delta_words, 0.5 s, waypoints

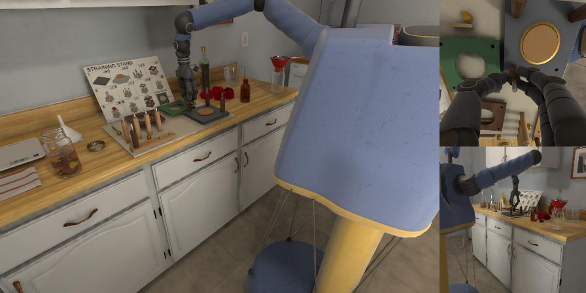R -178 410 1166, 1 100 -2, 66 -2 -75, 12, tips 0 -19 176, 15 15 177, -15 16 178. Base. Camera 1426, -1 52 86, 100 2 0

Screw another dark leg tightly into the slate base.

R right 3 down 1 away 1 cw 56 close 11t500517493i500489496m500487495 B500500500
